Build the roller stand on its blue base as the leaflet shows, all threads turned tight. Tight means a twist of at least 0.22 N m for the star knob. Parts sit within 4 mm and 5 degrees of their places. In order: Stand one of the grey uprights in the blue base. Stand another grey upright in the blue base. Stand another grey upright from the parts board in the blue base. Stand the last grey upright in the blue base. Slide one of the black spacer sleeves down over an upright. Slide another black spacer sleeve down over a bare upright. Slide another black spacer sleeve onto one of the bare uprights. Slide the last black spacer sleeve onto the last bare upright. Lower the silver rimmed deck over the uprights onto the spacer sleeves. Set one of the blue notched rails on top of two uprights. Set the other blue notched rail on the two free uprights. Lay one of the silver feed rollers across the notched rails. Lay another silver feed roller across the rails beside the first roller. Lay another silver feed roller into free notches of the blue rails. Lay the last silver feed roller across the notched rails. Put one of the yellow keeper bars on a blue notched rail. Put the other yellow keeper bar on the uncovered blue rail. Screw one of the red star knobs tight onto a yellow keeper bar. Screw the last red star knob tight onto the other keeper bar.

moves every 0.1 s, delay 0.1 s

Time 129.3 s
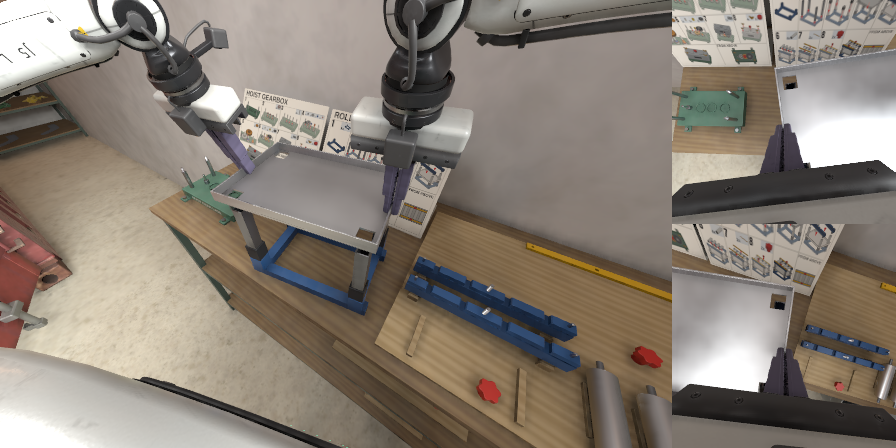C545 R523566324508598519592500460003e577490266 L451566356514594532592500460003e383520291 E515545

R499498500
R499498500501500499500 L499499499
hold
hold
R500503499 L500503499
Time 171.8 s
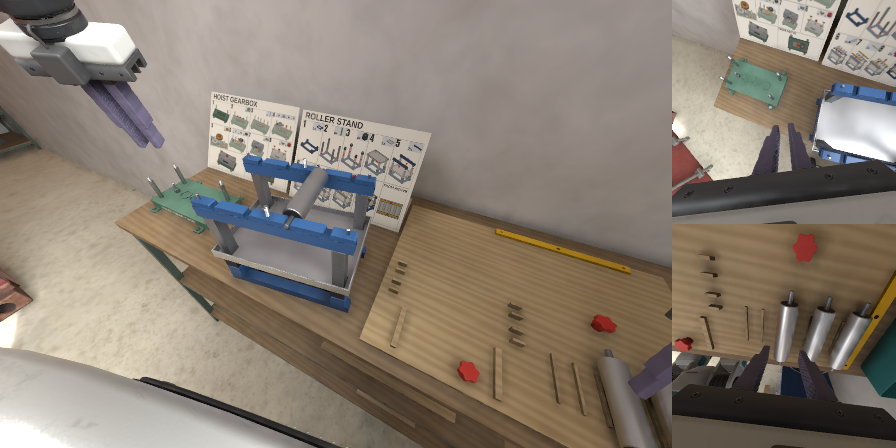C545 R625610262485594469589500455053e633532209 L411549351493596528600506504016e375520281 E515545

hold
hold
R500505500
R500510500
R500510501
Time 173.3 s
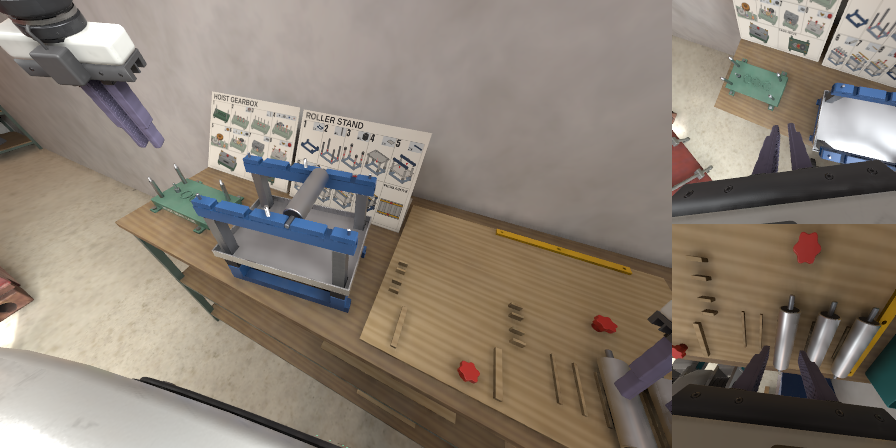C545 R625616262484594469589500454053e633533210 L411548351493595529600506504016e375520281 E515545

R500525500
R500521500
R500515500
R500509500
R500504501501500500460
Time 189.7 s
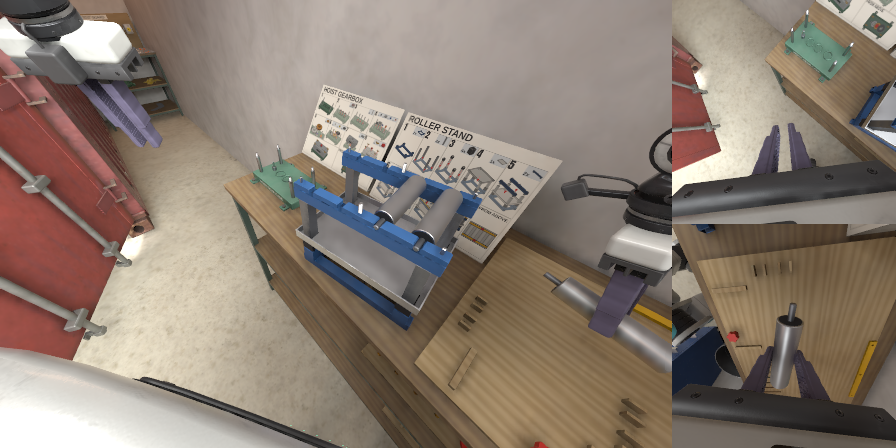C545 R604589284517594470587500549039e626520233 L411548351493595529600506504016e376521283 E515545

B500500542
L501500500 B500500528
R501499499 B500500514
L502500501
hold
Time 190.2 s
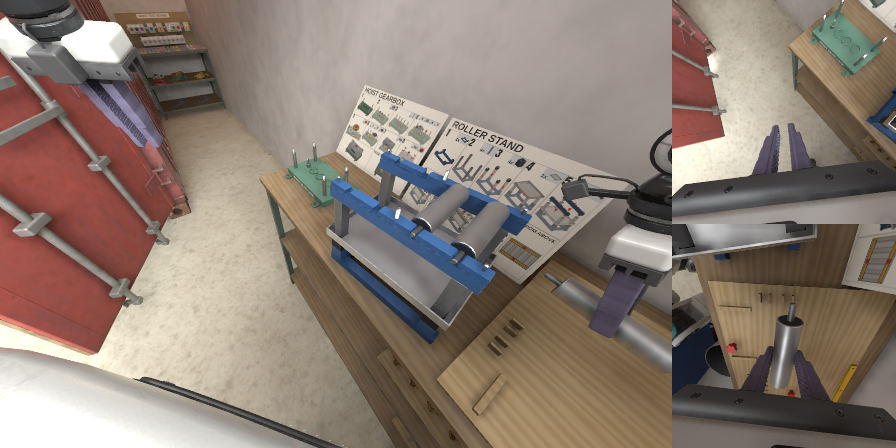C545 R604589283517594470587500549039e626520236 L411548351493595529600506504016e375521281 E515545

hold
hold
R494494497501497500500
R487487495501493501500
R475476494503486501500
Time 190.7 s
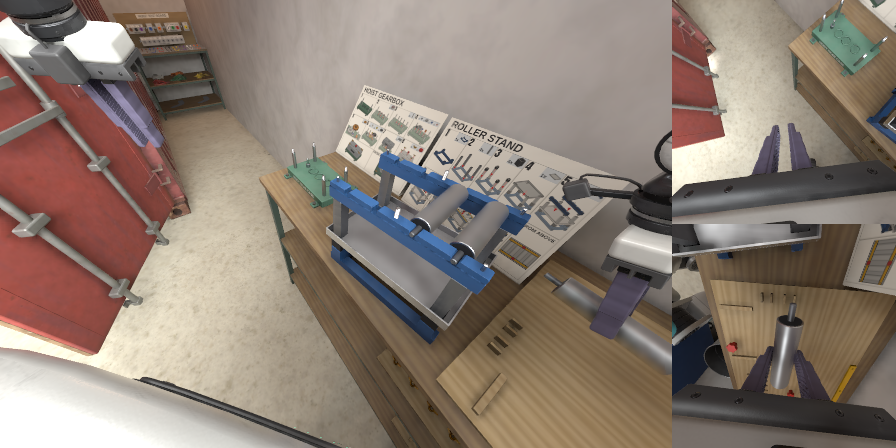C545 R603588283517594472586500552039e626519235 L411548351492595529600507504016e375520281 E515545

R464467496504480502500
R459461503505475502500e488471506
R457460513505473502500e481466514
R457462523505472500500e477470522
R458465531505471500500e472470524
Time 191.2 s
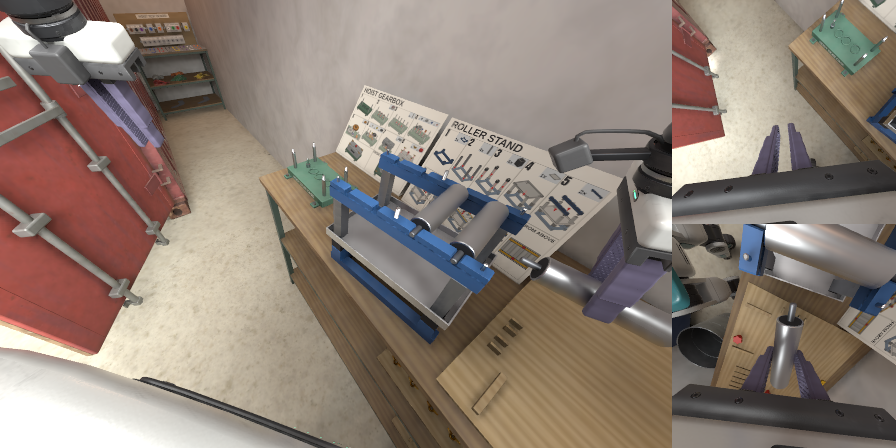C545 R583569285524597489556495583039e621508238 L411548351492595529600507504016e375520281 E515545

R459469537504471499500e467469524
R460472541503471498500e465477527
R461477545503471497500e465486530
R462483548502471497500e464492531
R462489550501471496500e462496531
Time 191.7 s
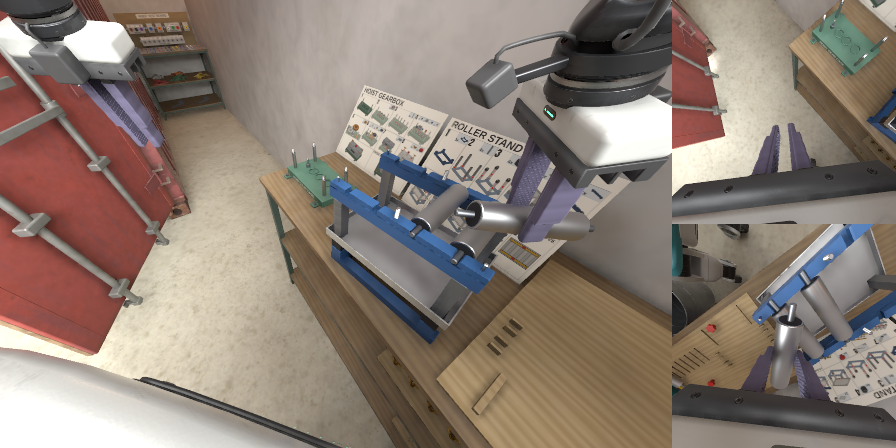C545 R561555307528596509504489599039e603495253 L411548351492595529600507504016e375520281 E515545

R462494551500471496500e460501531
R462502550498471495500e460507530
R464510548498471495500e461512528
R468519542497473496500e466515524
R473523534497477497500
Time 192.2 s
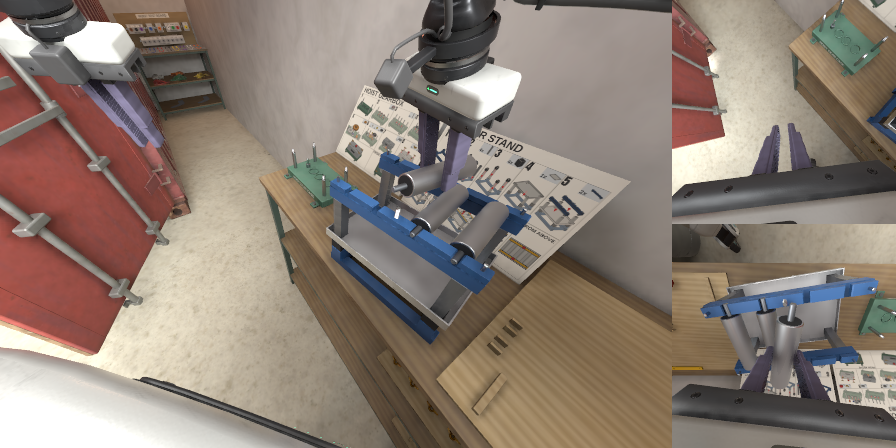C545 R540555333527594521450495587039e581497270 L411548351492595529600507504016e375520281 E515545

R483521522498484498500
R492516511499490498500
R498510504500495499500
R500505501500498500500
hold
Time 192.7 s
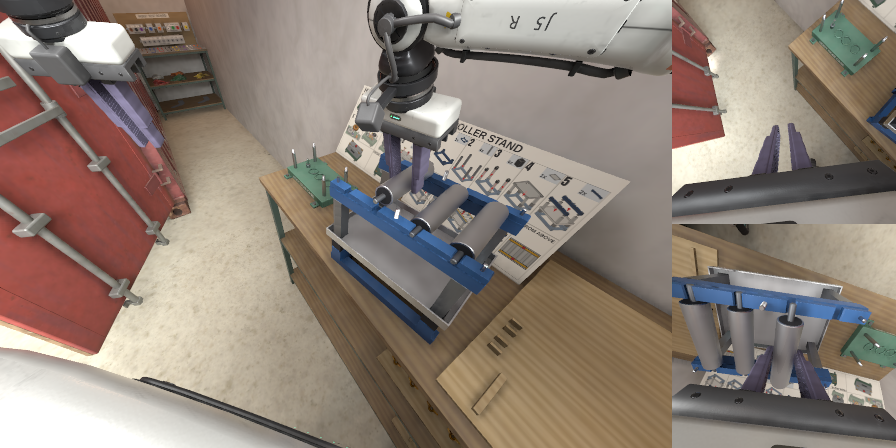C545 R533565342525594523432500573039e572503276 L411548351493595529600507504016e375520281 E515545

hold
R500499500
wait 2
R500501500501500500500
R501504500502499499500
R501506500
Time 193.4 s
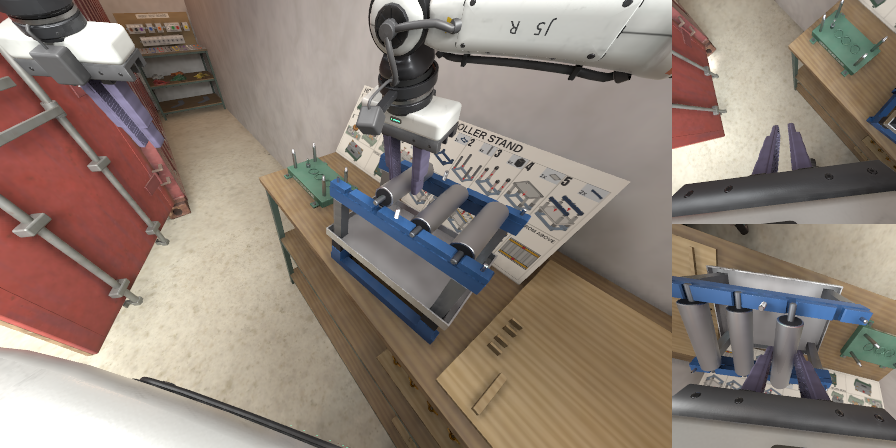C545 R533566342525594524432500573039e573504276 L411548351493595529600506504016e375520281 E515545

R500507500500500500500
R500507500
R500507500
R500505500
R500503500
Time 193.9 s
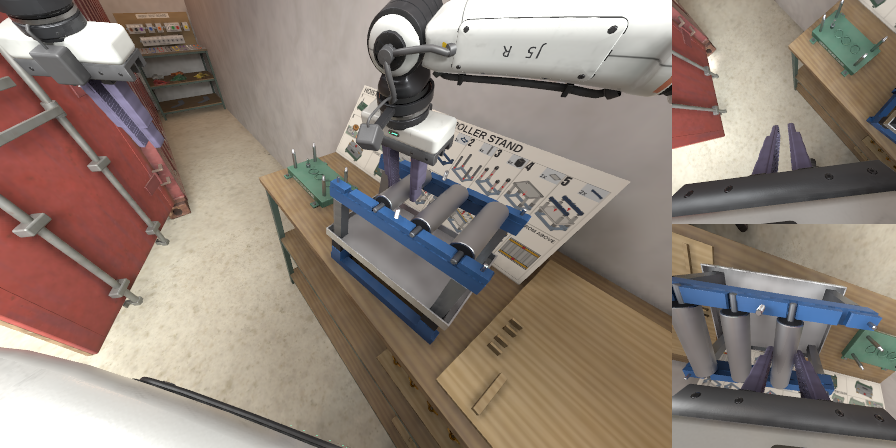C545 R533570342525594524431500573039e573505277 L411548351493595529600507504016e375520281 E515545

hold
hold
R500499500
hold
hold
hold
R500500500500500500514
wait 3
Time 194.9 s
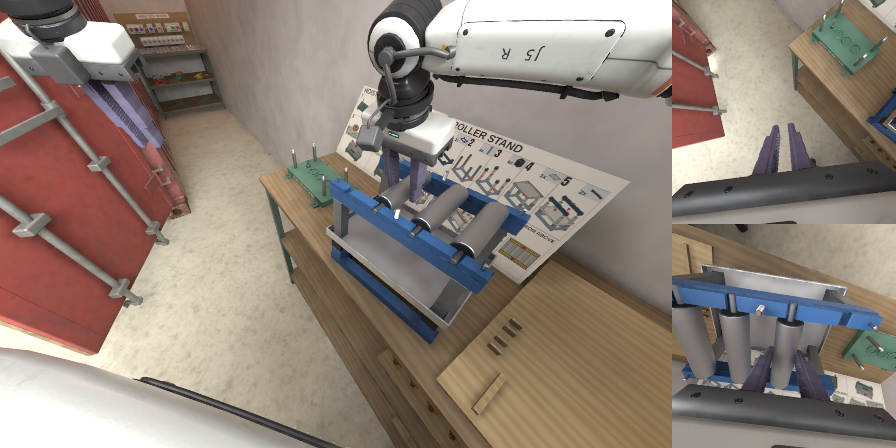C545 R533570342525594524431500573040e574506277 L411548351493595529600506504016e375520281 E515545

hold
hold
R500497500
R500491500
R500484500
